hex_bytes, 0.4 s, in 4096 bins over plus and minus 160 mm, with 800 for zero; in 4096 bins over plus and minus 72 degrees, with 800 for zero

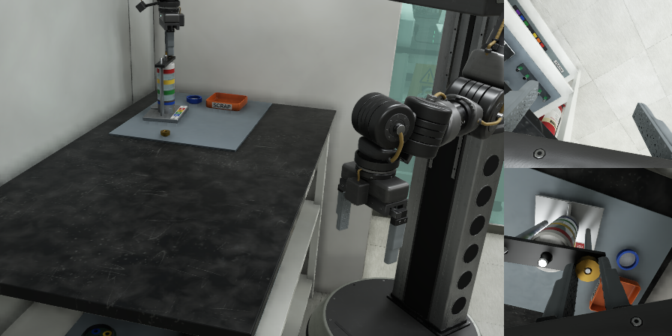R -245 363 1757, 0 100 0, -29 0 96, 26. L 211 468 810, 0 100 0, 51 0 -86, 110. Base. Camera 1348, 2 39 92, 100 -4 0

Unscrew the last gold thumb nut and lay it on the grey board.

7F57FC7F97FB7FE2ECD65800800800800800800000800800800
